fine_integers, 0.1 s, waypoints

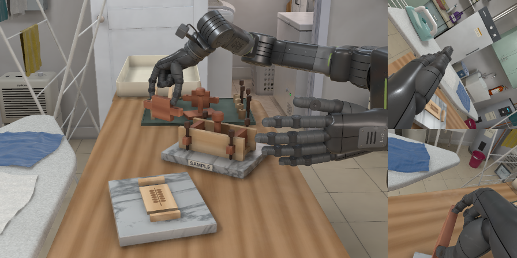R 592 -313 159, 27 15 -95, 60 -80 4, 39, tips 15 10 125, 15 84 125, 6 45 63, -10 43 55, -22 42 51. L 466 203 283, 35 -93 6, -93 -34 14, 28, tips 55 -104 74, 26 -141 101, 5 -153 102, -17 -145 97, -40 -123 85. Base. Camera 806 837 506, -23 -91 -35, -97 25 0
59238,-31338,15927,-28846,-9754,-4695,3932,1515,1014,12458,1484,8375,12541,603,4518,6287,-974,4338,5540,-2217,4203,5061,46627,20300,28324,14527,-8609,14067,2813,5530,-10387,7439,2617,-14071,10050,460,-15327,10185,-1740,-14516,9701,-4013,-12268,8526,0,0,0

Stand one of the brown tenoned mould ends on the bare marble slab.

59895,-27848,15965,-28244,-10999,-4603,2382,1528,2502,12348,1591,6932,12449,606,4450,6274,-983,4361,5525,-2155,4112,5125,46614,20242,28335,14517,-8616,14078,2908,5532,-10383,7441,2642,-14346,9686,434,-15244,10253,-1731,-14513,9707,-3993,-12234,8581,-13,-33,-1
